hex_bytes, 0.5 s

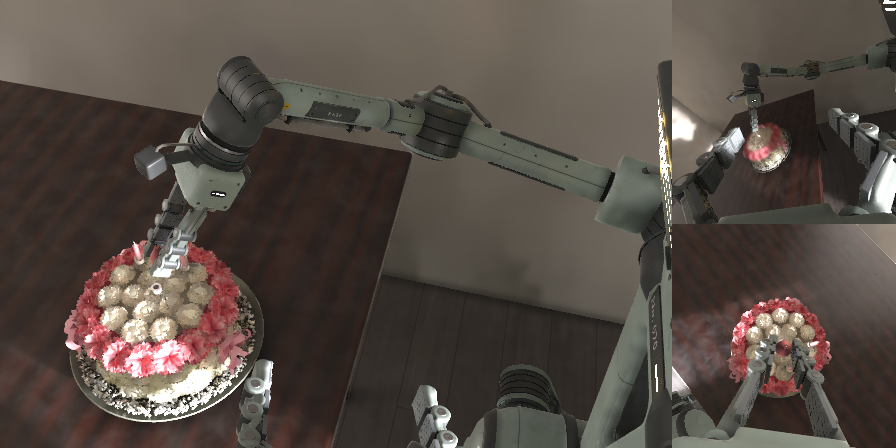R -212 671 557, -50 84 -21, -40 -1 92, 21. L 7 491 279, -5 28 96, 97 25 -2, 116. Camera 871, 0 74 67, 100 0 0

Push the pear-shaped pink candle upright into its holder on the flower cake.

7D880A96580680A7FCE438008007FF800800800000
